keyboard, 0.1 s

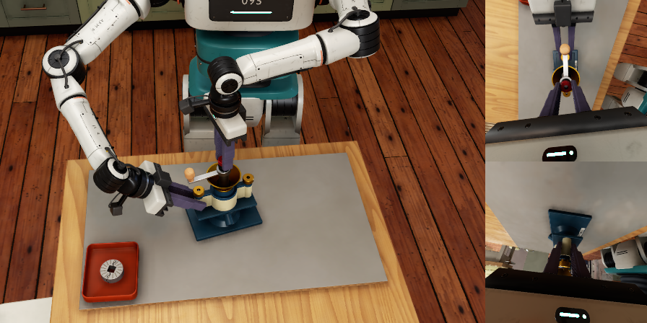R -75 1148 875, 71 66 25, -33 0 94, 22. L -11 1016 898, 0 100 0, -43 0 90, 26. Base. Camera 1254, 2 75 66, 100 -3 0

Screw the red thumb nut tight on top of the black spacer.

R> x22 L> a1 e12 x26
